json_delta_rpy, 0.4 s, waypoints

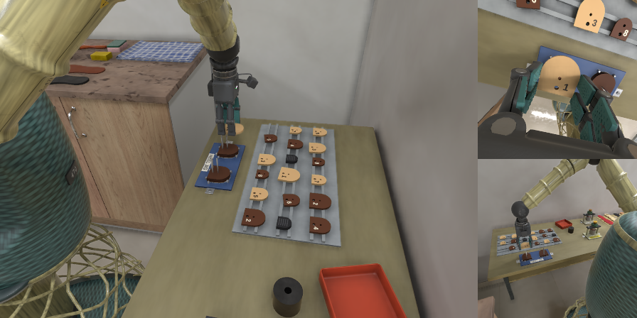R 565 226 107, 1 -1 -100, -29 -96 0, 55. Base. Camera 535 -573 591, 5 79 -61, 99 -10 -4

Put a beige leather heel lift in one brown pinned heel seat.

{"arm": {"position": {"x": -18.4, "y": 6.9, "z": -10.3}, "grip": 0.44}}
